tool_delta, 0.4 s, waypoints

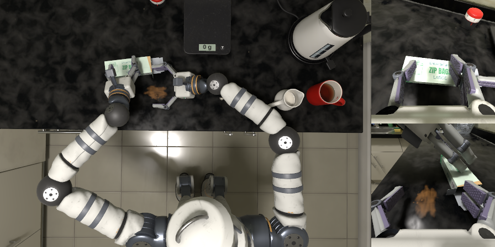R -96 930 143, -91 41 2, 2 0 100, 120. L -200 907 212, -7 64 76, 97 -12 19, 75. Camera 959, 2 100 1, 100 -2 0

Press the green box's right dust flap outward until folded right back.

R508517518499503501500 L497499503500499500499
